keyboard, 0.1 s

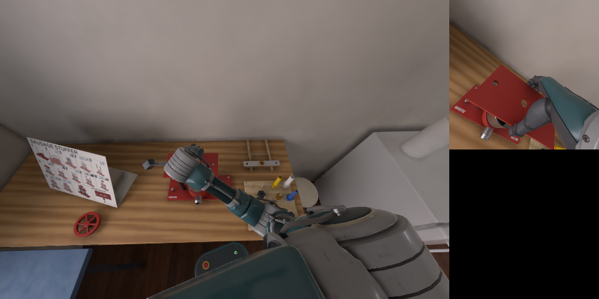R -134 572 305, -2 100 -2, -4 2 100, 96, tips 16 -4 125, 20 113 118, 4 113 120, -13 113 118, -28 110 98. Base. Camera 839, 0 83 56, 100 0 0

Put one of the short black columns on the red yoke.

> f7 s1 x8
